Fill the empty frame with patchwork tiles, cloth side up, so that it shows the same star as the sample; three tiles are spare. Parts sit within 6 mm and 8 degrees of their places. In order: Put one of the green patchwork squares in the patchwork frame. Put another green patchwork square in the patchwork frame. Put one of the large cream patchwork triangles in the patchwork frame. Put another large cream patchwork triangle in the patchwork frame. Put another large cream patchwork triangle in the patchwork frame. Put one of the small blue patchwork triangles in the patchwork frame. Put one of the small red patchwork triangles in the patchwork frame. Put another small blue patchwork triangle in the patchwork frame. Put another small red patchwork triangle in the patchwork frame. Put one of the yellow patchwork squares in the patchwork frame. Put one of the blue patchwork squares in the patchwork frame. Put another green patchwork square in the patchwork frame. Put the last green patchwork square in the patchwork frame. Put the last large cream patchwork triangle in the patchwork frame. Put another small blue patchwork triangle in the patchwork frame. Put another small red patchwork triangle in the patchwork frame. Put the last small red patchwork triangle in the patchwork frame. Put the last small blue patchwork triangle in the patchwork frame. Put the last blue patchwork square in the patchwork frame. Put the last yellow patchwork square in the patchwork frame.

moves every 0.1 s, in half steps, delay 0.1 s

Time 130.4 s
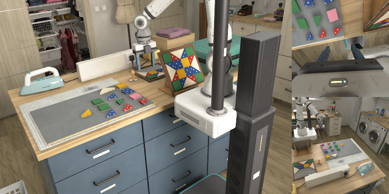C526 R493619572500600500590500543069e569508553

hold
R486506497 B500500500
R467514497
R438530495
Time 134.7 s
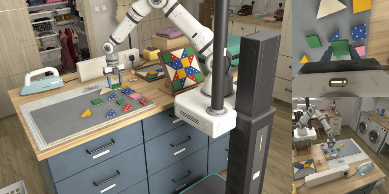C526 R450653600499600499589501546053e516535573

R561476617501498498500
R561476617500498500500
R558476618500498500500
R561478617501498498500
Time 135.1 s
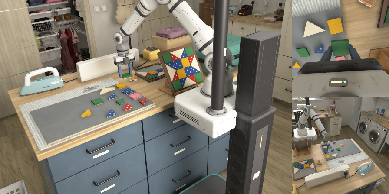C526 R463647625499600499588501548053e524532584

R561482617503496499500
R560484619
R562488619500498500500
R562496617500496500500
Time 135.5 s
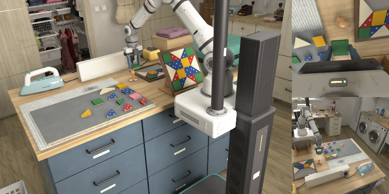C526 R476643651500600500587500549053e531533595

R561504617
R560510619503498499500
R562516617501496498500
R561520617500496500500
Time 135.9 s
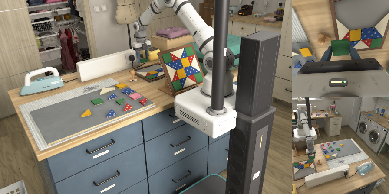C526 R489645677500600500586500552053e536540609

R561522617
R561522617502498501500
R557522609502496501500
R551520596
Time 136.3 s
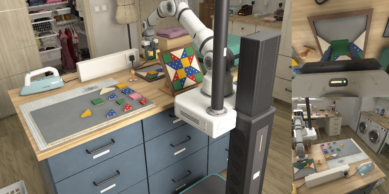C526 R502650703500600499584501554053e541553624

R537514570
R523508544
R509502518
hold
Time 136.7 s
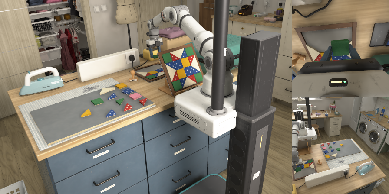C526 R509652716500600500584501554053e544567634

R500498500
R500498500500498500500
hold
hold
R502514507
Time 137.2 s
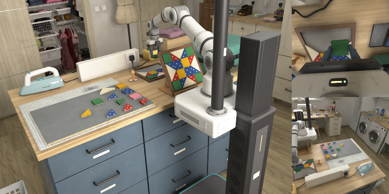C526 R509652717500600500584500555053e544567634

R502530518
R504546525
R504552525
R503554520
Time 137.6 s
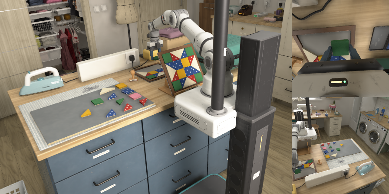C526 R510658720500600500583500555053e544574637

R503552516
R502540507
R501526503
R502512505
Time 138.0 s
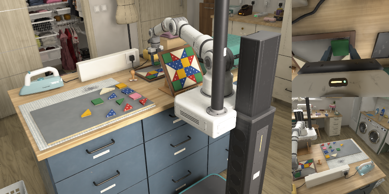C526 R510668723500600500583500555053e544584640

R506506508500498500510
R504502506500498500509
hold
hold
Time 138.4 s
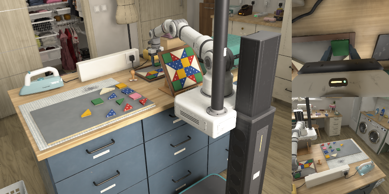C526 R511671724500600500583500556055e544587641

hold
hold
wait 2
R500486500
R498468499
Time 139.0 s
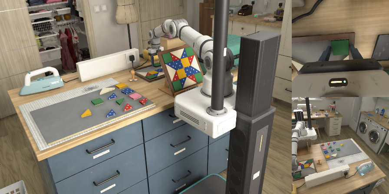C526 R511671724500600500583500556062e544587641

R492450487
R481442470500500500507
R464442441
R446448417500502500500
